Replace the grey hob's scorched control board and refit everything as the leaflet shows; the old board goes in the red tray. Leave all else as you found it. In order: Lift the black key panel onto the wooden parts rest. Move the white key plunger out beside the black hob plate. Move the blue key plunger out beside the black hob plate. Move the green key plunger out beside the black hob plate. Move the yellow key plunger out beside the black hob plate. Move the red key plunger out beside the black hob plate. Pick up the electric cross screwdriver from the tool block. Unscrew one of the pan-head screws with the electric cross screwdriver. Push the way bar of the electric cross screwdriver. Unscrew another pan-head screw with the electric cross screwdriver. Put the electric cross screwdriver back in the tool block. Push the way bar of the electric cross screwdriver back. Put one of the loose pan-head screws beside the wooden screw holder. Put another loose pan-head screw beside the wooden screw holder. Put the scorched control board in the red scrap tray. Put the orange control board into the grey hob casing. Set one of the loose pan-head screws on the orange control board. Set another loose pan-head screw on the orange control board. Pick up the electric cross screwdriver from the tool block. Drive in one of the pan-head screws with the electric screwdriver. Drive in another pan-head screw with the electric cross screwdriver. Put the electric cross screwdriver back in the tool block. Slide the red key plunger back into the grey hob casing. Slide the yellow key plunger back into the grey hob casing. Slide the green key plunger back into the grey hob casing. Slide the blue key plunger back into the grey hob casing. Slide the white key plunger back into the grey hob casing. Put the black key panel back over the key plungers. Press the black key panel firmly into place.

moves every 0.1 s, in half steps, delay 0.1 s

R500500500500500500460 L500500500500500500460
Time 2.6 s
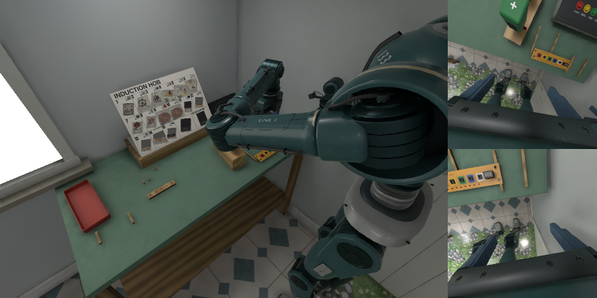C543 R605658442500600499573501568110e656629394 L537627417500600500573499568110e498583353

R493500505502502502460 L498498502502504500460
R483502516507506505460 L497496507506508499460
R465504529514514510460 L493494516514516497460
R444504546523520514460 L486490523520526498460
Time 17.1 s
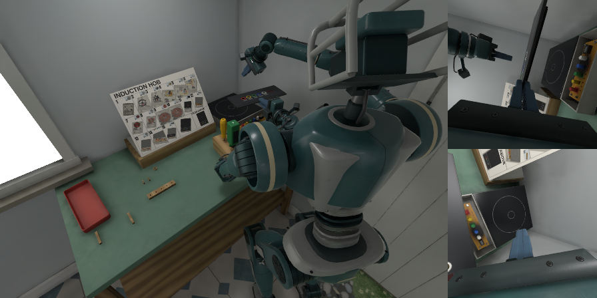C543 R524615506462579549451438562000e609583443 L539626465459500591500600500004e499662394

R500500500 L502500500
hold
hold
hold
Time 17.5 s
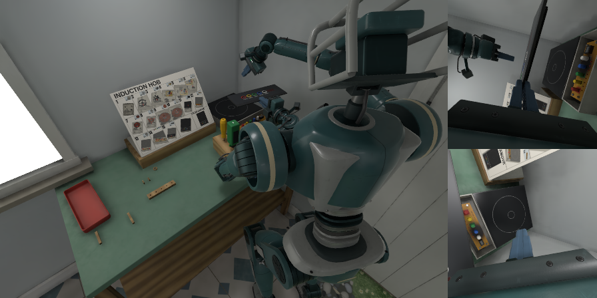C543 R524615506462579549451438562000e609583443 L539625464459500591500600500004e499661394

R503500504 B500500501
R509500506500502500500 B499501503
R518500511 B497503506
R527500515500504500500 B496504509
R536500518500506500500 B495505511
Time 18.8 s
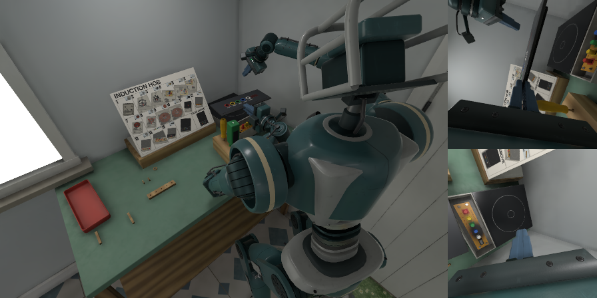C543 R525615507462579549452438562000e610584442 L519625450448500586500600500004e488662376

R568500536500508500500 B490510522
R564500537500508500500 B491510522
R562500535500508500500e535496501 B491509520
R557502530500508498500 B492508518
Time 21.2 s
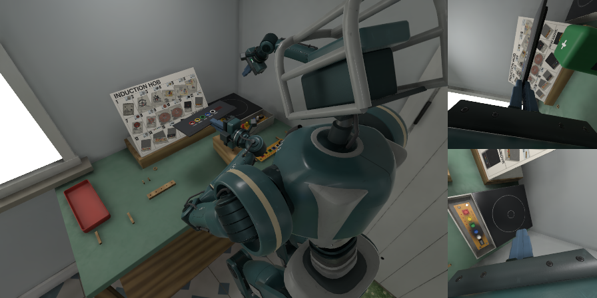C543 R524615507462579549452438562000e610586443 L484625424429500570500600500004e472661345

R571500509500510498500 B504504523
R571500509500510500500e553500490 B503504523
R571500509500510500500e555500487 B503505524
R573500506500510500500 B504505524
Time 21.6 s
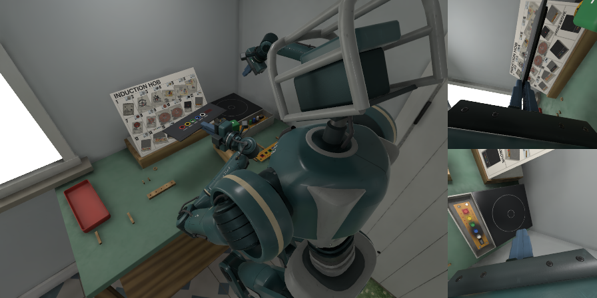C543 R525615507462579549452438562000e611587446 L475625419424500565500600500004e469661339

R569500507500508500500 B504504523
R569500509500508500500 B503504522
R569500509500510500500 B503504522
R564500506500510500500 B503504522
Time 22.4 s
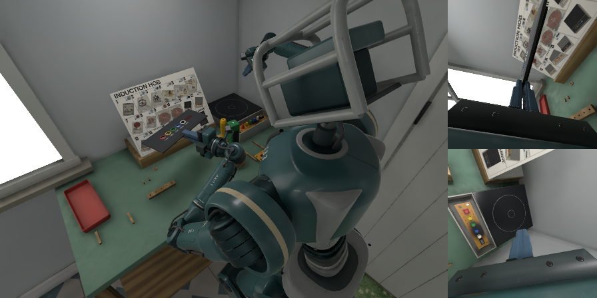C543 R525615506462579549452439563000e611590448 L459625407416500555500600500004e463661327

R544500506500506500500 B502503514
R538500505500506500500 B502503513
R531500504 B502502511
R525500503500502500500 B501501509
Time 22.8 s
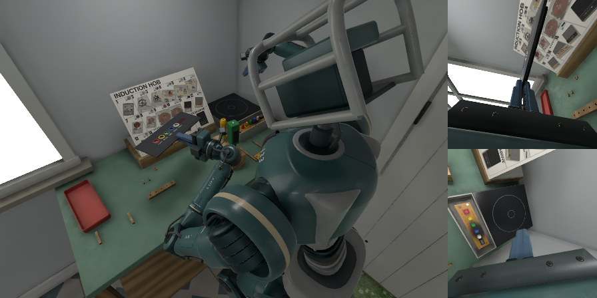C543 R525615506462579549452438563000e611592448 L454625403414500551500600500004e462661322

R519500502500502500500 B501501506
R513498502 B501501504
R504500501500502500500
hold
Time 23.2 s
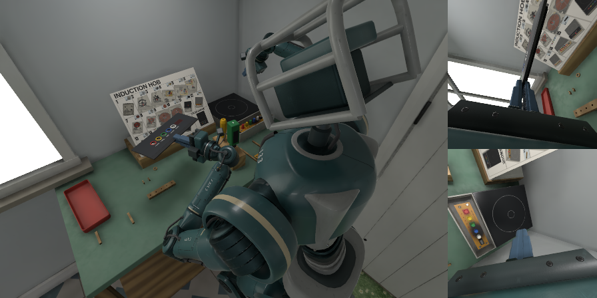C543 R524615506462579548452438562000e611593448 L452625401413500549500600500004e461661321

hold
hold
R500500500
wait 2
R508514498495500497524 L493512485500502500500
R515532495488500492500 L484528469500504500500
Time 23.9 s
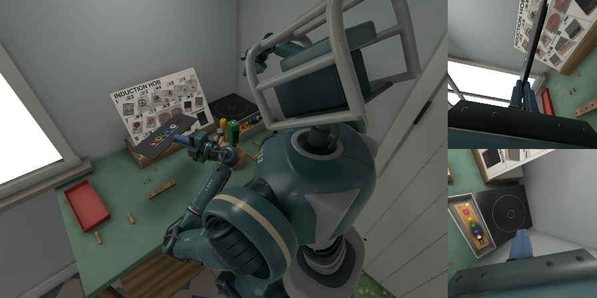C543 R525615507462579549452438563000e611593448 L452625401413500549500600500004e461661321

R525552493483500485500 L474544450500506500500
R531566490476500482500 L467558435500506500500
R537574489473500479500 L462564428500506500500
R539576488473498479500 L459562426500508500500e469480370
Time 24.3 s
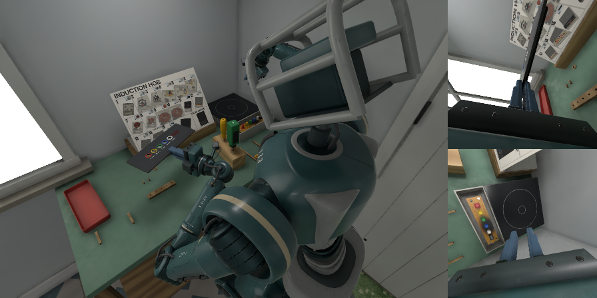C543 R530625505470588538447452570024e610595448 L447634391415500553500600500004e457664303

R539576488472498479500 L459560424502510500500e468462366
R537576489472500479500 L457558423500510500500
R537578489473500479500 L454554421500512500500
R539580488473500479500 L454548419500514500500
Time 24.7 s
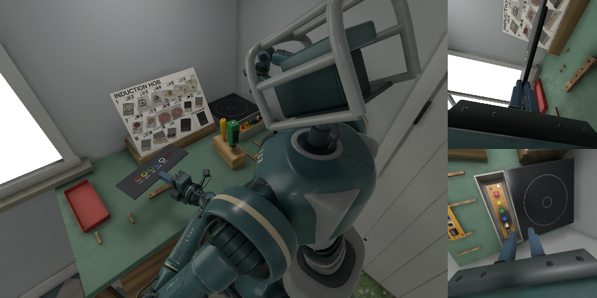C543 R538642503485597518440477577024e608597450 L438648374419500559500600500004e451656274

R533584490478500482500 L461538416500516500500
R523588493483500487500e481510506 L469534412500518500500
R513572495490500492500e487508505 L490534408500520500500
R504546499 L513538408500518500500
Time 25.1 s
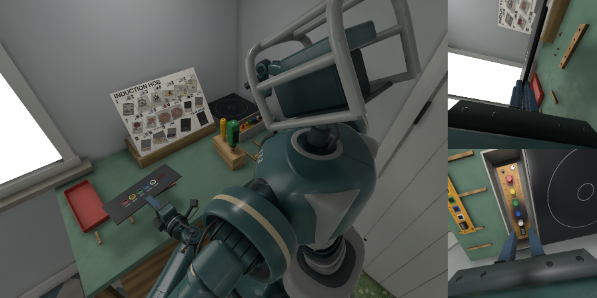C543 R545661500499600501438498579024e603600451 L429657356428500569500600500004e448635249

R502524500 L530546411502514500500
R500508500 L534554420502510500500
L530562435500506500500
L522564455500502500500
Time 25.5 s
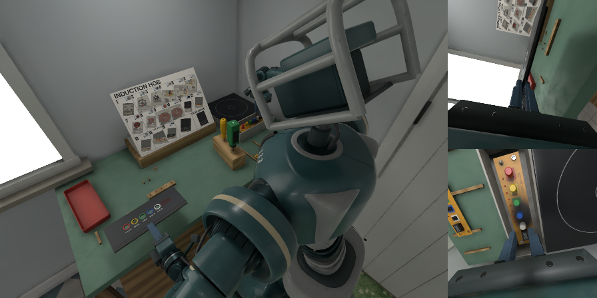C543 R546667500500600500439500579024e603601452 L435667337437500578500600500004e450620239

L512560477
L505548493
L500528500500500500500
hold
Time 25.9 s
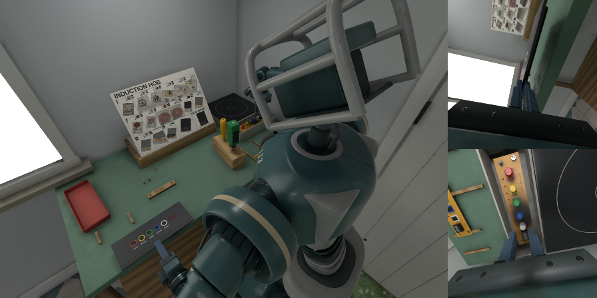C543 R546667500500600500439500579024e603601452 L438680330438500578500600500004e452625239

hold
hold
hold
R500516500 L496508503
R498534500 L493518505502502502500
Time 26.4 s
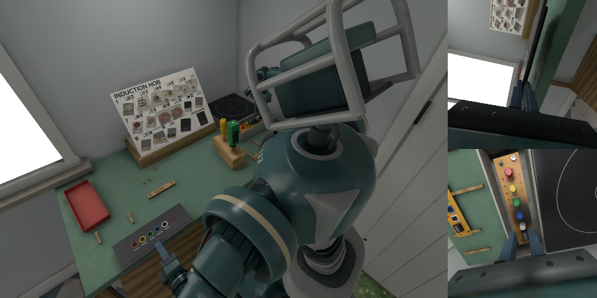C543 R546667500500600500439500579024e603601452 L438681331438501579501600500004e452626239

R498542500 L493522505
R498538500500498500500 L497520505500500500500
R500522500 L500518502
L500516500
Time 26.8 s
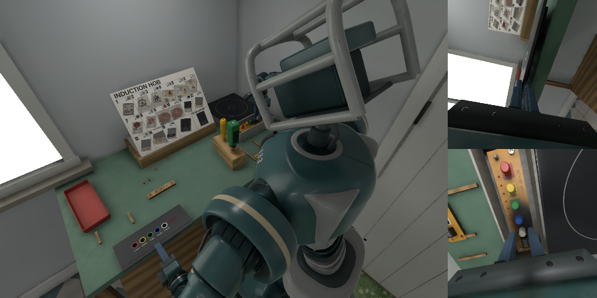C543 R545675500500600500438500578024e601603452 L437685332439500579500600500004e453630240

hold
L500504500
hold
hold
R500500500500500500476 L500504500500500498520
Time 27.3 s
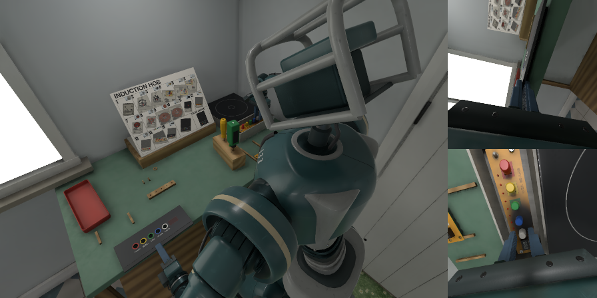C543 R545676500500600500438500578024e601604452 L437687332439499579500600501004e454632241

hold
hold
hold
hold
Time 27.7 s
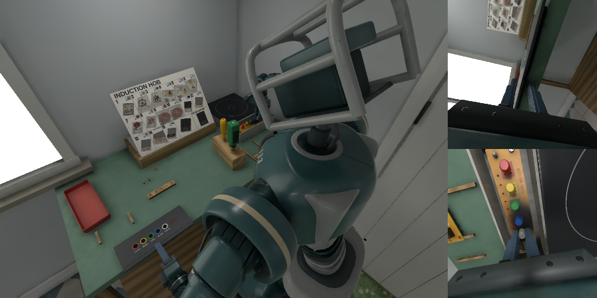C543 R545676500500600500438500578013e601604452 L437688332439500579500600501024e454632241

hold
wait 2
R500492500 L505500493
R500478500 L511498484
R488470512 L516498479
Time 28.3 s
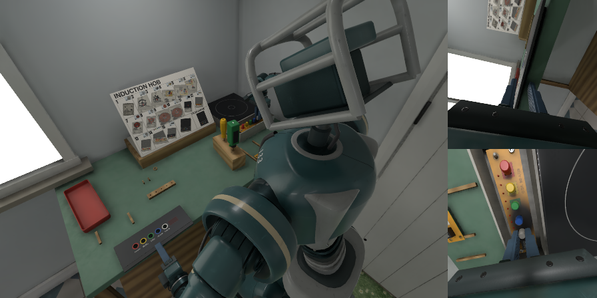C543 R545675500500600500438500578013e601604452 L437688331439500579501600501024e454632240

R470474536 L516496479500500502500
R459486551 L513498483
R458496555
R464502546
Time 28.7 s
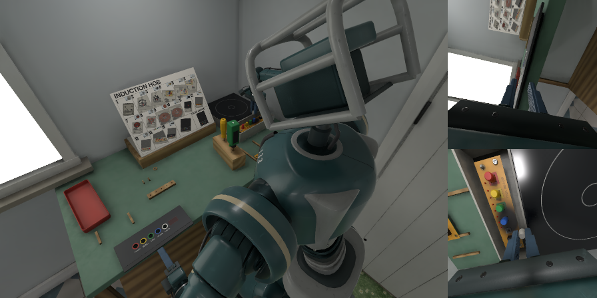C543 R539670508500600499438500578013e592603454 L440687327439499579500600501024e454630239

R479510528
R490512514
L500500500
hold
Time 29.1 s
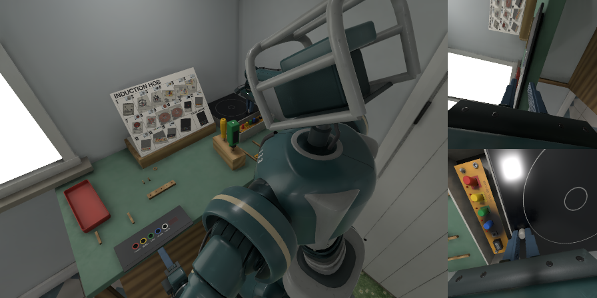C543 R535671514500600500438500578013e581605455 L440687327439499579500600501024e454630239

hold
R500502500500500500511
hold
hold
hold
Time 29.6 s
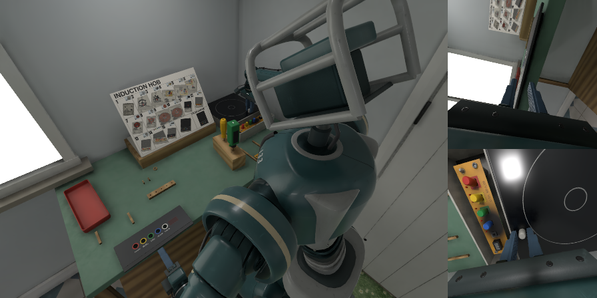C543 R534671514500600500438500578024e581605455 L440687327439499579500600501024e454630239

R500492500
R500478500
R505474483
R513484453e564480496
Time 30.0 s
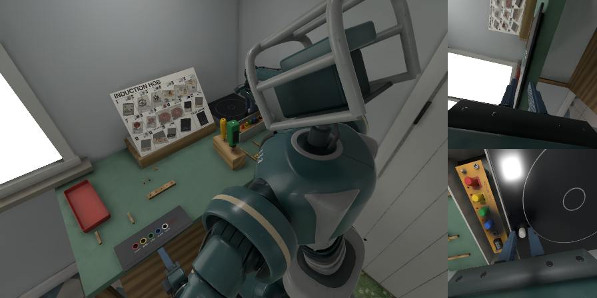C543 R534669514500600500438500578024e581604455 L440687327439499579500600501024e454630239

R521496431e580484493
R520504425e575494490
R515516440e555502489
R510528466e526504495
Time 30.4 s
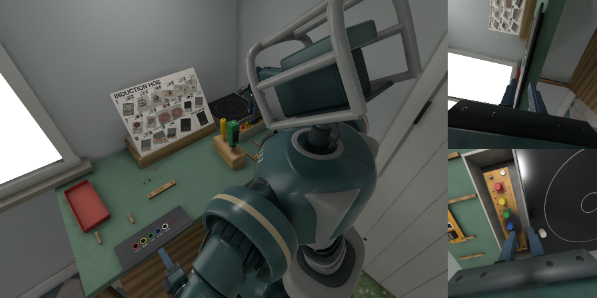C543 R538668501500600501438499578024e596602453 L440687327439499579500600501024e454630239

R505534485
R503534493
R500524498
R500512500
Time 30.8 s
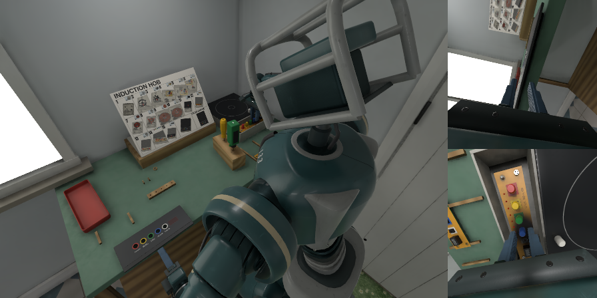C543 R540674496500600500438500578024e599603453 L440687327439499579500600501024e454630239

hold
hold
R500500500500500500476
hold
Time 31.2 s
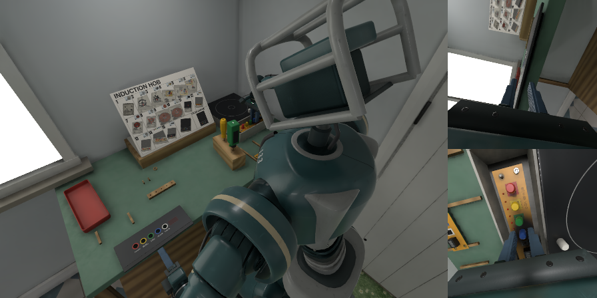C543 R540676496500600500438500578024e599603453 L440687327439499579500600501024e454630239

hold
hold
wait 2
R500496500
R500484500
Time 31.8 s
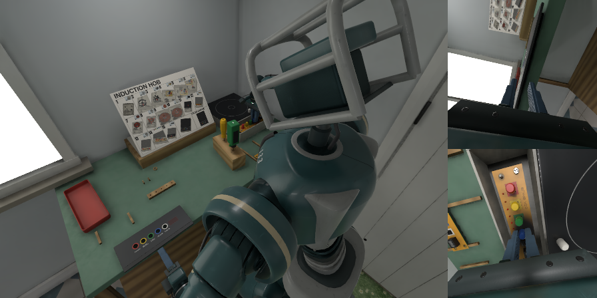C543 R540676496500600500438500578013e599603453 L440687327439499579500600501024e454630239

R497472505
R480472524
R464480546
R457490553
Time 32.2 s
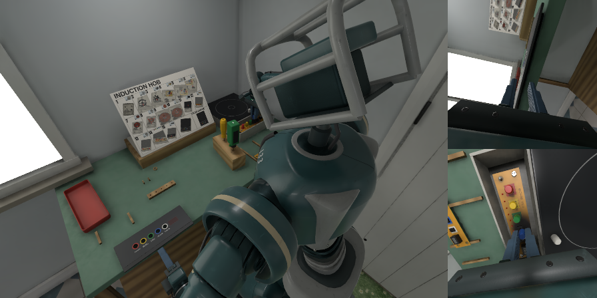C543 R538671498500600500438500578013e597602453 L440687327439499579500600501024e454630239

R459498553
R470506536
R485512519
R496510509
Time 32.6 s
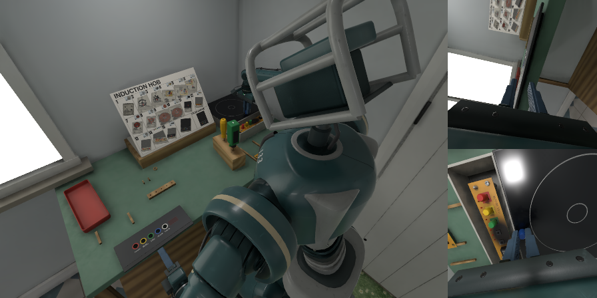C543 R529670508500600500438501578013e582604455 L440687327439499579500600501024e454630239

hold
hold
hold
R502500500500502500511
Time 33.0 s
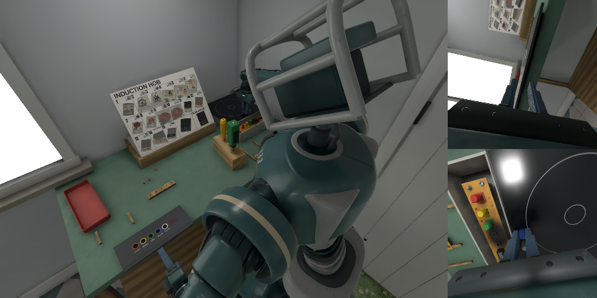C543 R529671509500600500438500578013e580605455 L440687327439499579500600501024e454630239

hold
hold
hold
R500498500
R501482494
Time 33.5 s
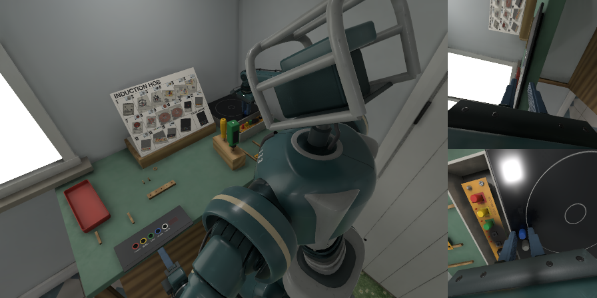C543 R529671509500600500438500579024e580605455 L440687327439499579500600501024e454630239

R505468483
R514478448e558478497 Le500500500
R523500418
R522518422
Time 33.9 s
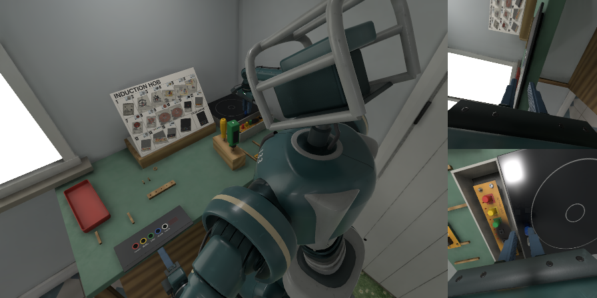C543 R530667504500600501438500579024e587602455 L440687327439499579500600501024e454630239

R514528446
R507538472
R504538491
R500524500
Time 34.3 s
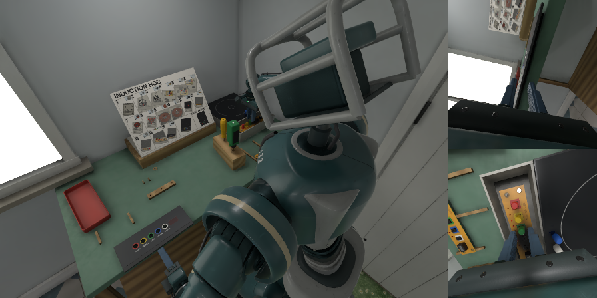C543 R534673492500600501438500579024e597602453 L440687327439499579500600501024e454630239

R500508500
hold
hold
R500500500500500500476
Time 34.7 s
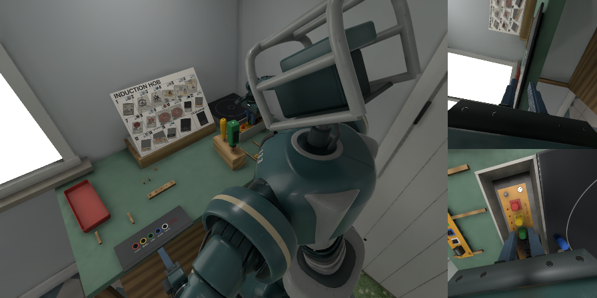C543 R534676492500600500438500579024e597604453 L440687327439499579500600501024e454630239

hold
hold
R500500500
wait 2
R500498500
R500484500
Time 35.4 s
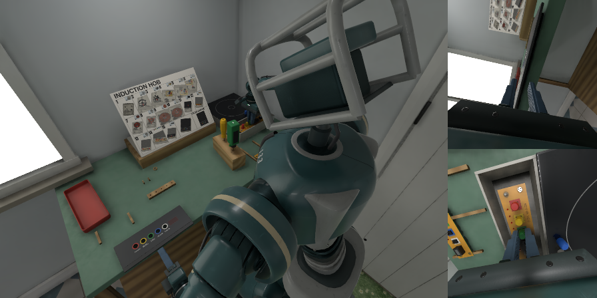C543 R534676492500600500438500579013e597604453 L440687327439499579500600501024e454630239

R497472505
R480472524
R464478546
R457490553
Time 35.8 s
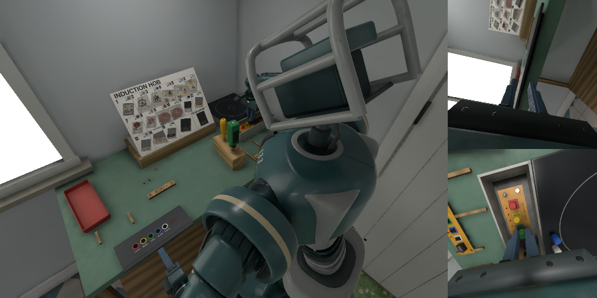C543 R532671494500600500438500579013e595603454 L440687327439499579500600501024e454630239

R459498551e426498508
R472508536
R484512521
hold
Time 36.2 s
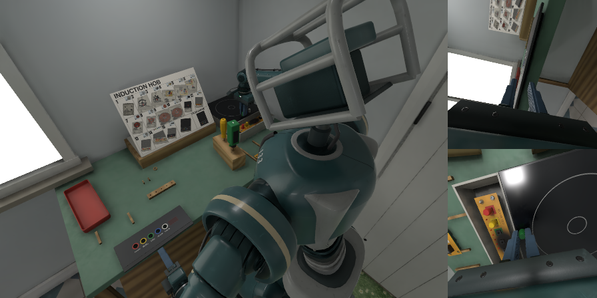C543 R524670504500600500438500579013e580603455 L440687327439499579500600501024e454630239

hold
hold
R500502500500500500511
hold
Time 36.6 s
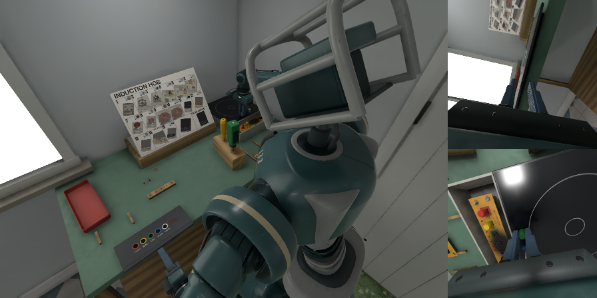C543 R523671505500600500438500579013e579603455 L440687327439499579500600501024e454630239

hold
hold
R500490500
R500476500
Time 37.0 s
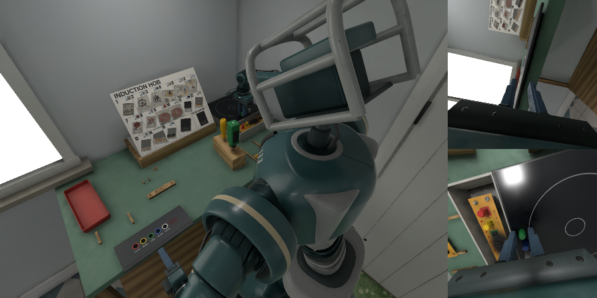C543 R523672505500600500438500579024e579604455 L440687327439499579500600501024e454630239

R505474483
R515486450
R522498433
R521506427498500500500
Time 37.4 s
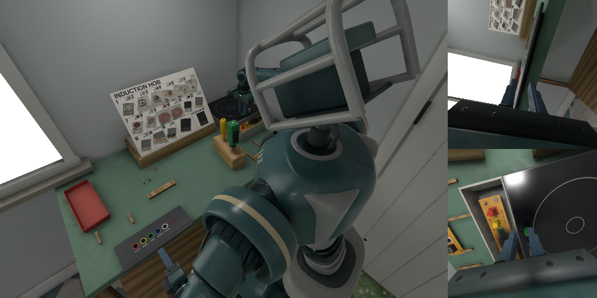C543 R525667500500600501438500579024e584601455 L440687327439499579500600501024e454630239

R517516440
R509526464
R505534485
R501534496
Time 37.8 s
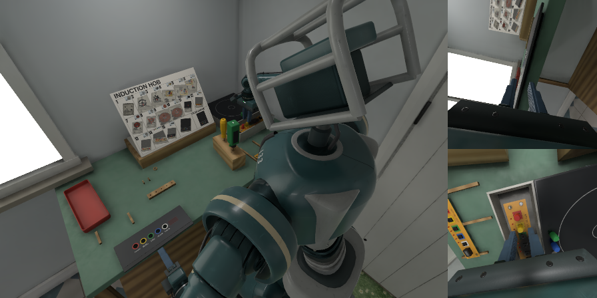C543 R528671488500600500438500579024e594602454 L440687327439499579500600501024e454630239

R502526498
hold
R500502500
hold
